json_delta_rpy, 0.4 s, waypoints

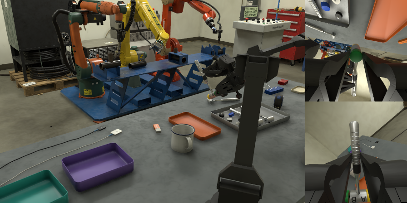R 492 4 224, 28 96 -10, 76 -28 -58, 15. L 399 22 163, 74 -24 -63, 19 97 -16, 24. Camera -165 997 582, 64 -66 -39, -72 -70 1

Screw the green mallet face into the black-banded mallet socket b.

{"right": {"position": {"x": 1.4, "y": -1.0, "z": 0.5}, "rotation": {"roll": 0.2, "pitch": 0.1, "yaw": -0.2}, "grip": 0.08}, "left": {"position": {"x": 1.7, "y": 1.6, "z": 0.8}, "rotation": {"roll": 39.3, "pitch": -0.5, "yaw": -32.0}, "grip": 0.21}}
